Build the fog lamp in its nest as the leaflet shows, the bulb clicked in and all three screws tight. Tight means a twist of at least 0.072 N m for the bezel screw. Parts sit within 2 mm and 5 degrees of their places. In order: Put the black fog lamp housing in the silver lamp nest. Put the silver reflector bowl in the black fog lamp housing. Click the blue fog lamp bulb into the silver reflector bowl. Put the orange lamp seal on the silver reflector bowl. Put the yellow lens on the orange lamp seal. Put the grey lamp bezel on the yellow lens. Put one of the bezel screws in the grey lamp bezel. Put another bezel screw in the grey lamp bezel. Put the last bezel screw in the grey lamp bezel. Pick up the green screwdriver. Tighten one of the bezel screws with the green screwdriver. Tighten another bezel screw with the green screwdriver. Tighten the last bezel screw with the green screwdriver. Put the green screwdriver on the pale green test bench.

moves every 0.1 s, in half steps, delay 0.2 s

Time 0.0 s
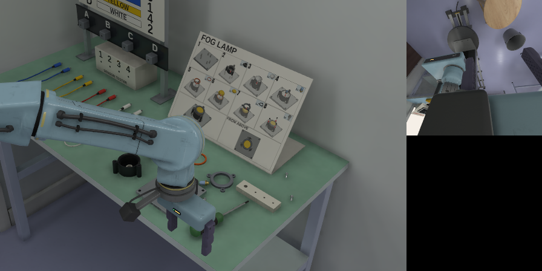C538 R494686416500600501575500434072e417616398

hold
B504500500
B516500500
B531500500
B544500500
B551500500
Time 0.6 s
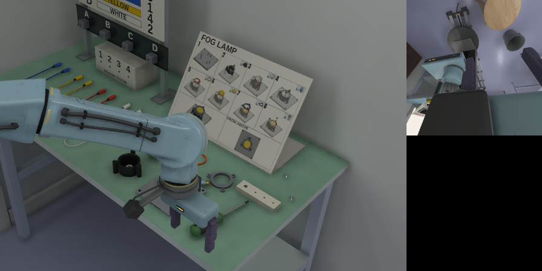C538 R497685419501600501575500434072e419616400

B554500500
B551500500
B544500500
B532500500
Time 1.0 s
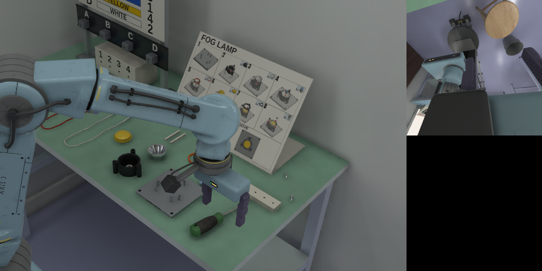C538 R512686436500600501575500434072e433616416

hold
hold
hold
hold
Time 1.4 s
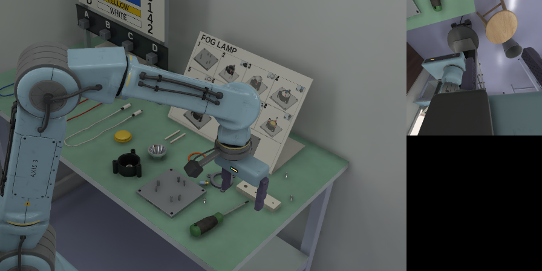C538 R519686445500600500575500434072e442616427

hold
hold
R493506510500498500500
R485512522500496500500
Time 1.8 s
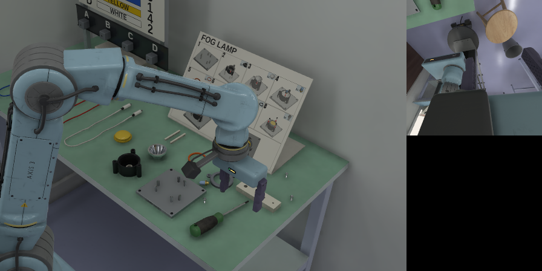C538 R519686444500600501575500434072e442616426

R469522541500494500500
R456532559500490500500
R443540575500486500500
R439544584500486500500
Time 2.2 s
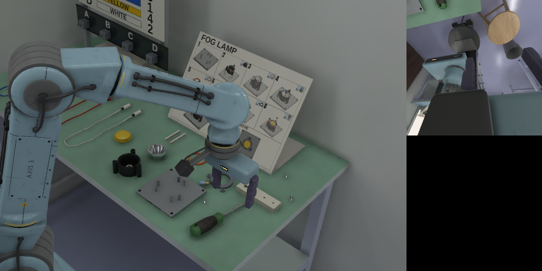C538 R514690451500600501578500437072e440615427

R435548588500486500500
R435550588500486500500
R436548586500486500500
R433548587500484500500
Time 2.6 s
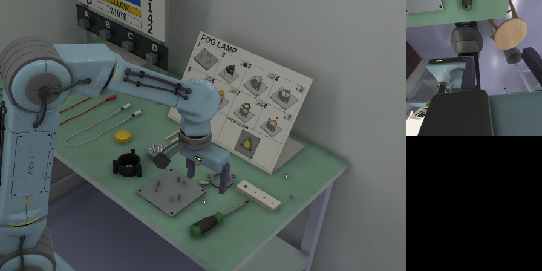C538 R500700469500600500584500446072e437615430

R436548586500484500500
R436550586500486500500
R436548586502486501500
R436546586502486501500
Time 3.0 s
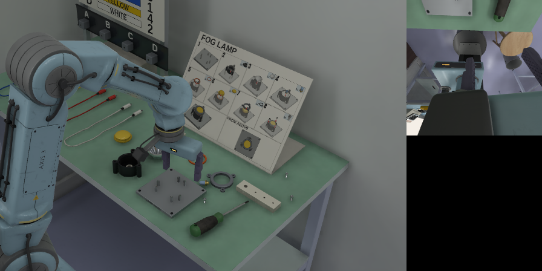C538 R486711488500600500590500456072e439616436

R435550588500484500500
R435550588500484500500
R436548586500486500500
R435550588503486499500
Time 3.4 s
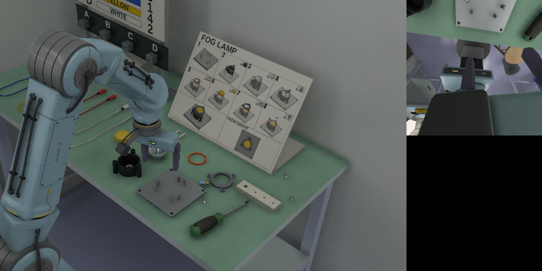C538 R471722508500600499594500466072e444620448

R435550588503486499500
R439546584500486500500
R444544577500486500500
R452538566500488500500
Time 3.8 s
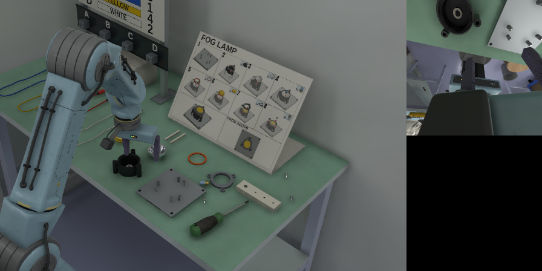C538 R457732527500600500597500477072e447627464

R466526546500492500500
R480516528502496501500
R492506512
hold
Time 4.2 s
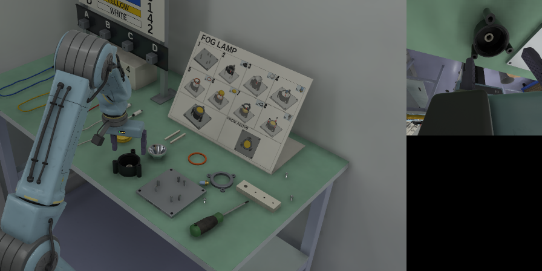C538 R447740540500600499599500485072e445634478

hold
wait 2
R501506498
R501514498
R501526498498502499500
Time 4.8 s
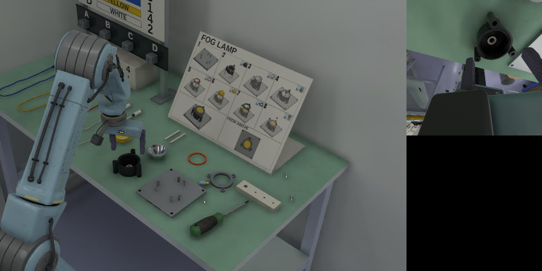C538 R447740541500600500599500485072e445635479

R501532498e509514513
R501532498500502500500
R502528496
R501522498
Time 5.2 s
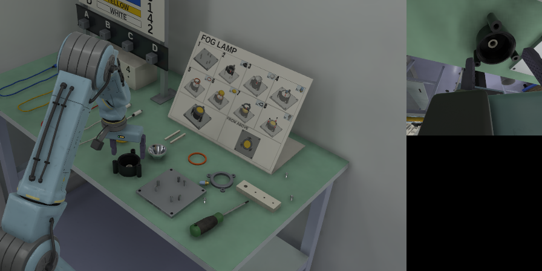C538 R447745540500600500599500484072e446638482

R502518501
R502512501
R502506501
hold
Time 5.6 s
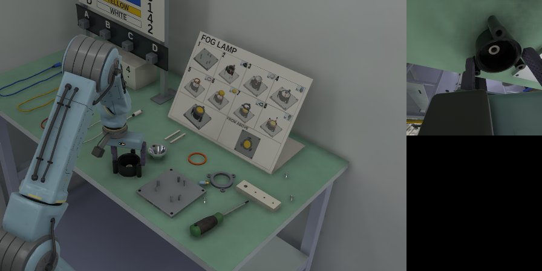C538 R448750540500600500599500483072e448640484

hold
hold
R500500500500500500484
hold
hold
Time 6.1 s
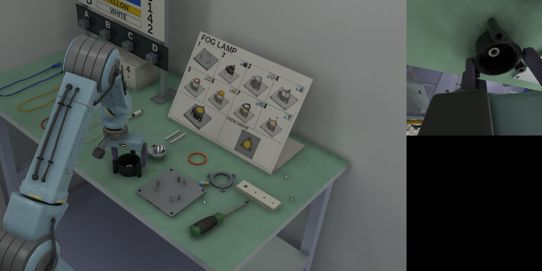C538 R448751540500600500599500483072e448640485

hold
R500498500
R501492498
R504482497500502500500
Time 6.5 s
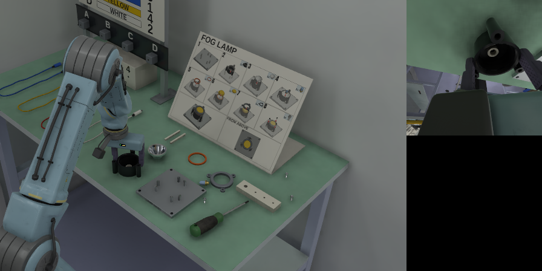C538 R448751540500600500599500483065e448640485

R515470492500508500500
R531462482500516500500
R556462467500526500500
R577466457500536500500
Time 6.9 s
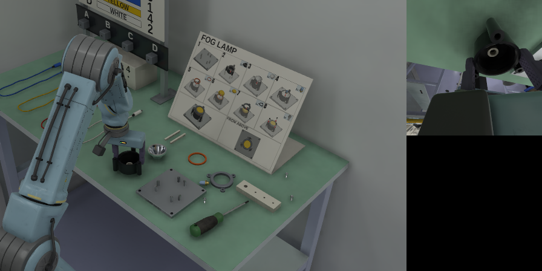C538 R449747539500600500598500481064e448638482

R592478449500542500500
R597490447498544499500
R589498450498540499500
R568504462500530500500
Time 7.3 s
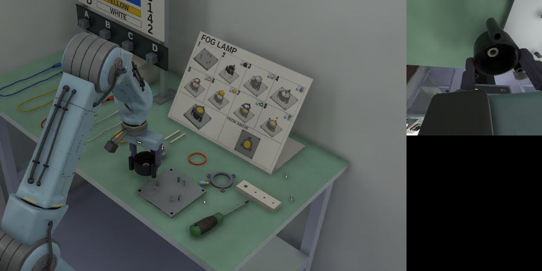C538 R465740530500600500590500457064e452633473

R546506474500520500500
R527506486500510500500
R511504496
hold
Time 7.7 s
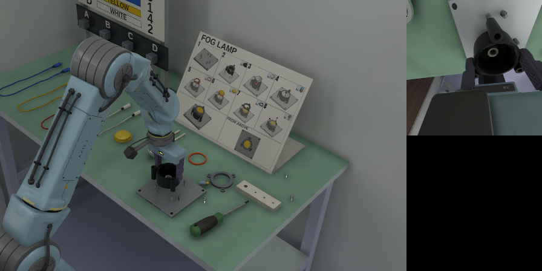C538 R480741522500600500577500436064e457633469

hold
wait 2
R500504500498502499500
R500508500
R500514500
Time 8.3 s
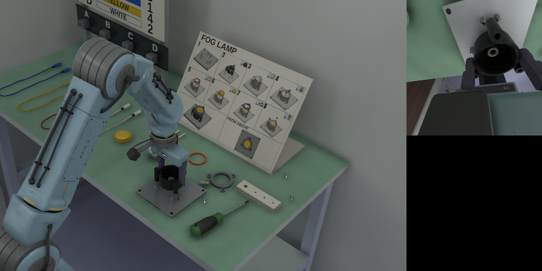C538 R482741521500600500576500435064e458633469

R501518498
R500518500
R500516500
R500518500
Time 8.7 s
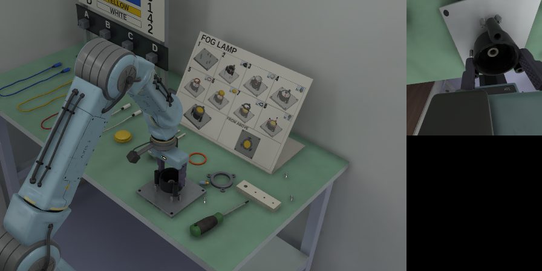C538 R482744521500600499576499435064e458635470

R500518500
R500512500
R500506500
hold
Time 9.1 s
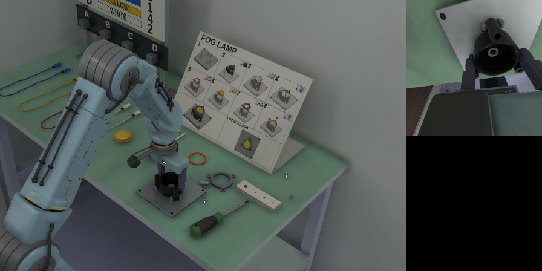C538 R482748521500600499576499434064e460637472

hold
R500504500500502500514
hold
hold
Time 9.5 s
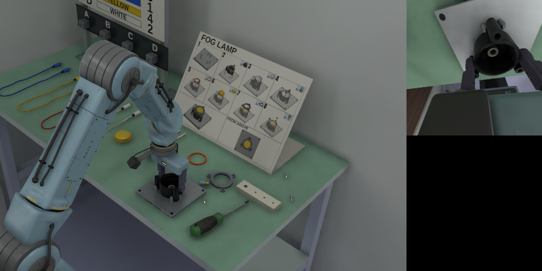C538 R482749521500600499575499434065e460637473

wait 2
R497500501
R497496501
R499488502
R499478506500498500500
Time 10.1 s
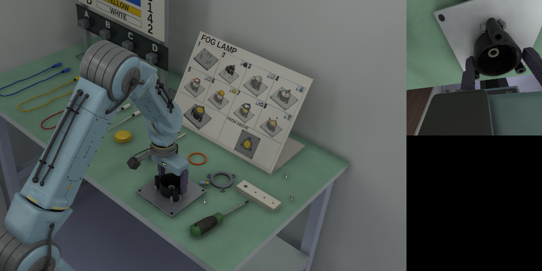C538 R482749521500600499575499434072e460637473

R494468517
R486468538500496500500
R477476565500492500500
R470486588500490500500
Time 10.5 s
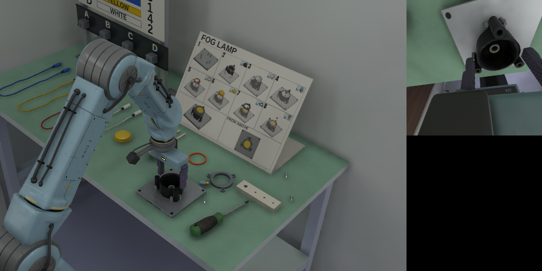C538 R481745523500600499575499434072e458635472

R463496604501488498500
R462504606503488499500
R466508597502488501500
R475506574500492500500
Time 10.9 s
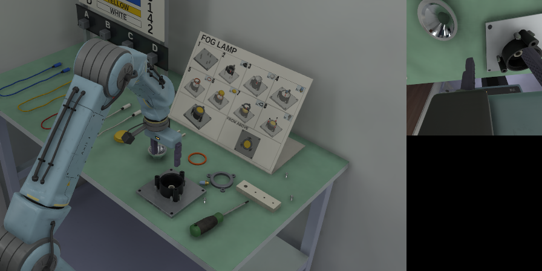C538 R475741541501600499580499440072e455640480

R483504548500494500500
R492502525
R497502510
hold
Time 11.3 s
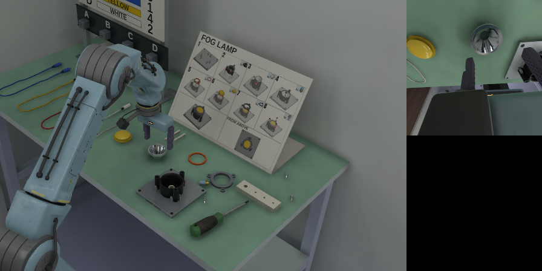C538 R469742558500600499584499446072e453648491

hold
hold
hold
R502508501500500500494
R501516503
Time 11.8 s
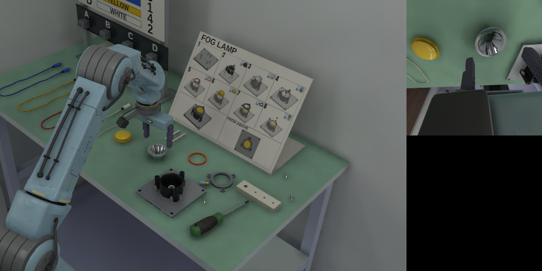C538 R468742559500600500584500446072e453649491

R501528503
R501534503
R502532501
R503522499
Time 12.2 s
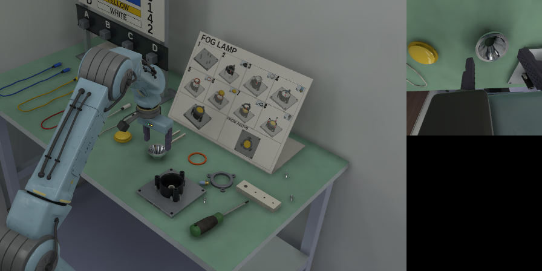C538 R469747559500600500584500446066e453651493

R504512497
R503506499
R500502500
hold
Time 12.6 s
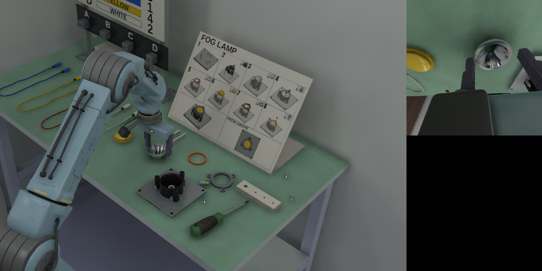C538 R469751559500600500584500446066e454653495

hold
R500500500500500500484
hold
hold
hold
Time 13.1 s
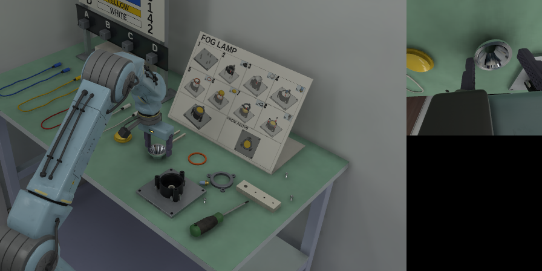C538 R469751559500600500584500446062e454653495

hold
hold
hold
R500500500500500500490
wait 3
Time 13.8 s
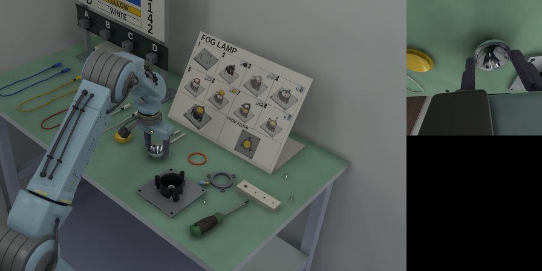C538 R469751559500600500584500446055e454653495

R500492500e507496495
R501484498
R506470487500502500500
R509460473500504500500
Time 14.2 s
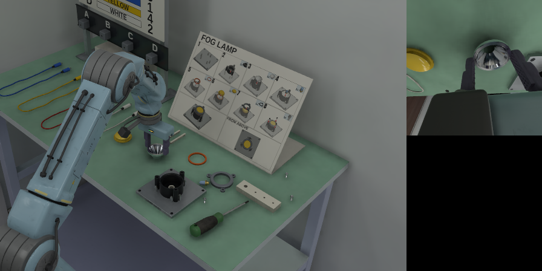C538 R469750559500600500584500446055e455653494

R517454451500506500500
R524456432500508500500
R531462415500510500500
R532468407500510500500
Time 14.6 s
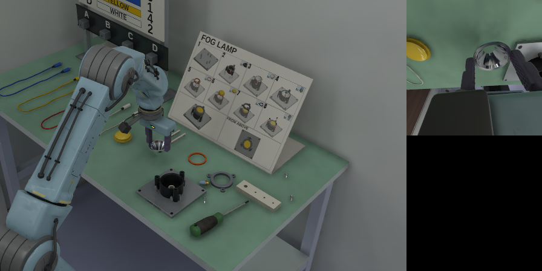C538 R471743553500600500583500444055e455646488

R532480407497510501500
R531490408497510501500
R525502426500508500500
R518510444500506500500
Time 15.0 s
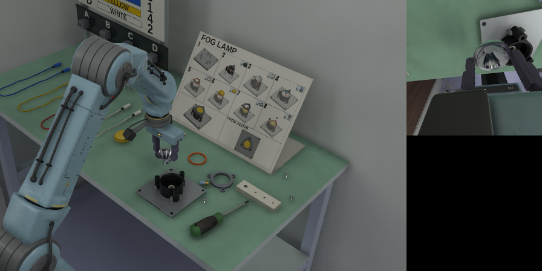C538 R478736533500600500578500437055e456635473

R511514468
R506512487
R501506498
R500502500
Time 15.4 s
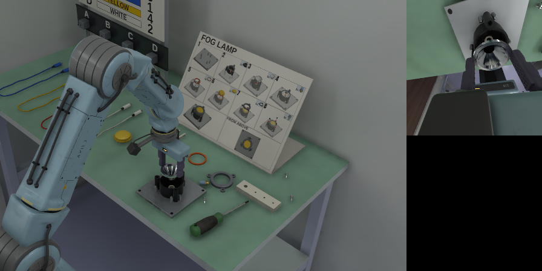C538 R483737521500600500575500434055e457632467

R500500500500502500500
hold
hold
R500504500
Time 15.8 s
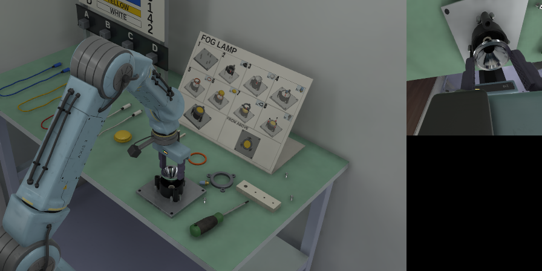C538 R483738520500600500575500434055e457632467

R500510500
R498520499
R498526499
R500526500
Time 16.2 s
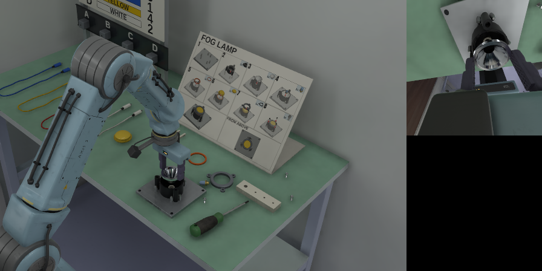C538 R483739520500600500575500433055e457632468

R501520498
R500512500
R500506500
hold
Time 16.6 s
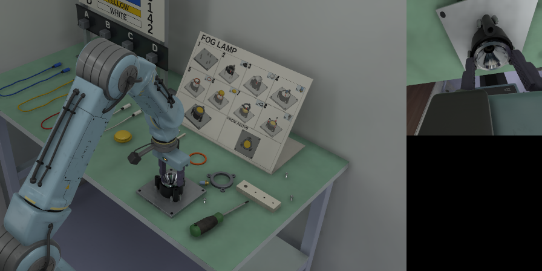C538 R483745520500600500575500434055e459634470

hold
R500502500500500500514
R500502500500500500508
hold
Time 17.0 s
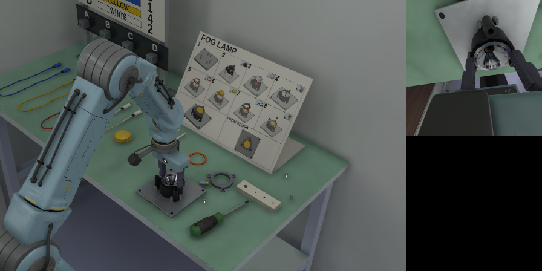C538 R483745520500600500575500433055e459635470

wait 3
R499498502
R499488502
R500478500
R500472500
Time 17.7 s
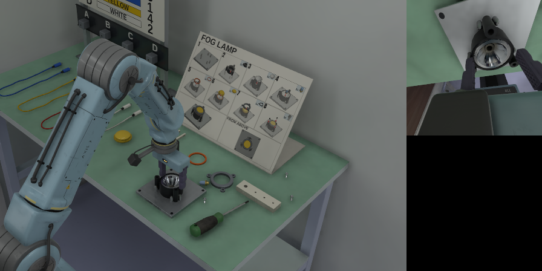C538 R483745520500600500575500433063e459635471

R500474500
R500484500
hold
hold
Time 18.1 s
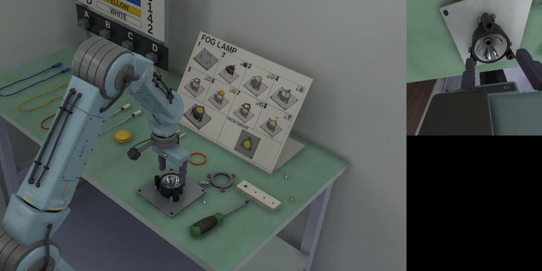C538 R483740520500600500575500433063e457632468

hold
R502500501500490500460
R506502501500478500460
R515502501500460500460
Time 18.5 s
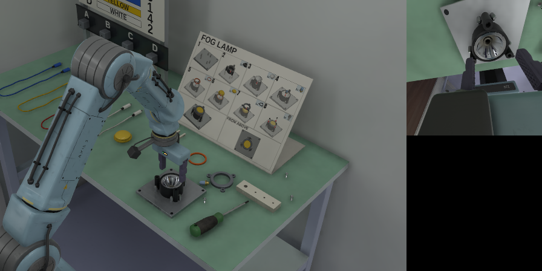C538 R483739520500600500575500434063e457632468

R522502500500442500500
R529502501500428500500
R533502501500418500467
R535502501499414502500
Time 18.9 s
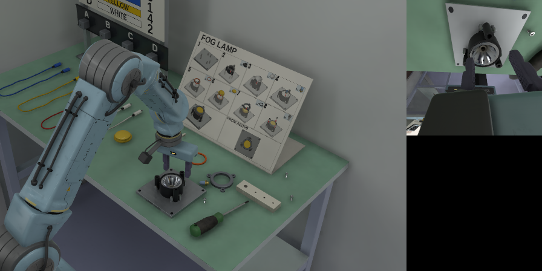C538 R486740521500600500594500465047e461633466

R535504501499414502500
R538504501502414501500
R539504501502414501500
R541508502500414500500
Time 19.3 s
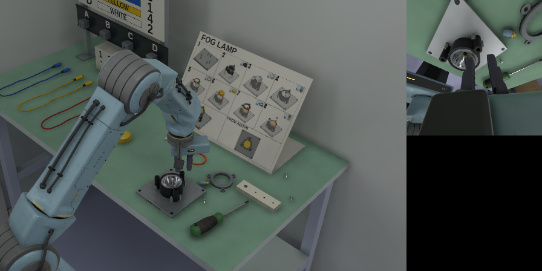C538 R494740521500600499595500530020e470637463

R540514504500414500500
R540522504500414500500
R540528504500416500500e551542487
R538528505502424501500e547542490
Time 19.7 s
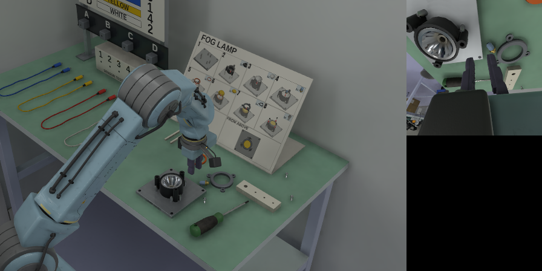C538 R503743522500600500556500583020e480643460

R534524503502434501500e538536494
R522518504500454500500
R514512503500472500500
hold
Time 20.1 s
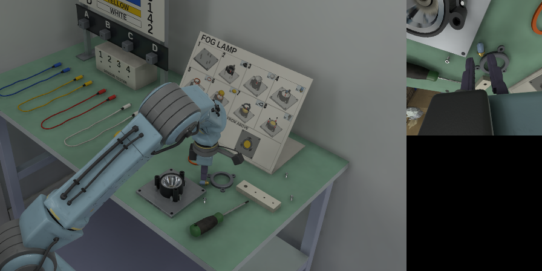C538 R511748523500600500506500600020e489651458

hold
R500500500500500500500
hold
hold
R500504500
